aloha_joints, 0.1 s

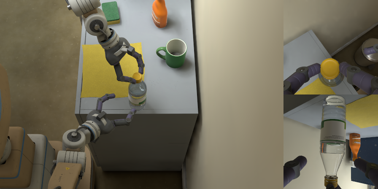R joints 84 4 -126 94 13 -36 7, 457 117 159, 55 73 -41, -79 61 0, 72, tips 0 -45 146, 0 44 147. L joints 116 38 -125 109 -37 -8 -144, 505 190 220, 49 -32 -81, -55 -84 0, 25, tips 0 20 145, 0 -21 146. Torso joints 561. Camera 537 -410 1321, -1 44 -90, 100 0 -1
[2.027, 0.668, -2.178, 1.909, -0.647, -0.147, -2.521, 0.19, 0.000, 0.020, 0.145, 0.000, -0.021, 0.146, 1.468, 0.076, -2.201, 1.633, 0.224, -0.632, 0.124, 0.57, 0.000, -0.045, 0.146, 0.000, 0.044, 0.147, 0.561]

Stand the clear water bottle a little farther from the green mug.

[2.020, 0.669, -2.180, 1.908, -0.642, -0.152, -2.526, 0.09, 0.000, 0.017, 0.144, 0.000, -0.016, 0.144, 1.468, 0.075, -2.202, 1.633, 0.225, -0.632, 0.123, 0.57, 0.000, -0.044, 0.146, 0.000, 0.044, 0.147, 0.561]
